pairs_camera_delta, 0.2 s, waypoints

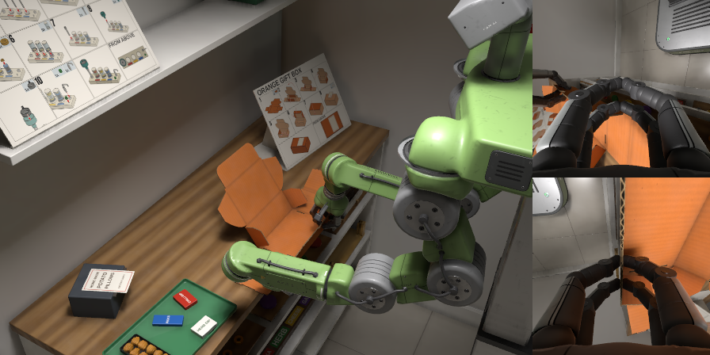R 176 125 1661, -6 57 82, -85 -46 26, 0, tips 19 -5 145, 18 7 146, -18 6 146, -18 -6 145. L 84 263 1488, 56 28 78, -34 94 -10, 0, tips 19 7 146, 18 -4 146, -18 -6 145, -18 5 145. Base. Camera 1961, 0 -82 -57

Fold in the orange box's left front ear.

R: position x=-1 y=+0 z=+0 rotation rx=-0.1 ry=+0.0 rz=+0.0 thumb thumb_x=+0 thumb_y=+28 thumb_z=-18 index index_x=+0 index_y=-39 index_z=-29 middle middle_x=+0 middle_y=-38 middle_z=-28 ring ring_x=+0 ring_y=+38 ring_z=-29 | L: position x=+33 y=-7 z=+12 rotation rx=-2.5 ry=+4.3 rz=-0.1 thumb thumb_x=+0 thumb_y=+0 thumb_z=-1 index index_x=+0 index_y=+3 index_z=-1 middle middle_x=+0 middle_y=-1 middle_z=+0 ring ring_x=+0 ring_y=-1 ring_z=+0 | base forward=+0 left=+0 turn_left=+0.0
